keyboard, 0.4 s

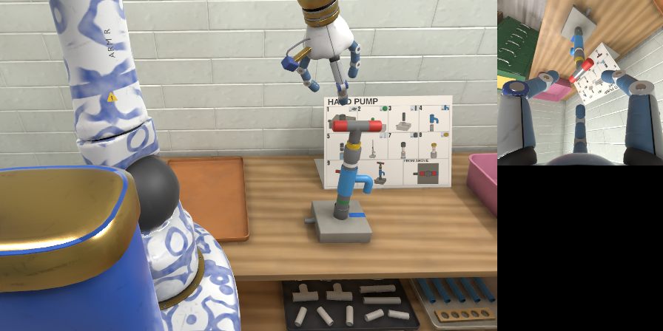R 176 240 671, 34 90 27, -10 -25 96, 74, tips 0 -45 147, 39 22 147, -39 23 147. Base. Camera 1442, -1 54 84, 100 1 0

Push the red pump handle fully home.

> a20 r5 s18 i5 l6 x1 thumb 0 2 0 middle 1 -1 0
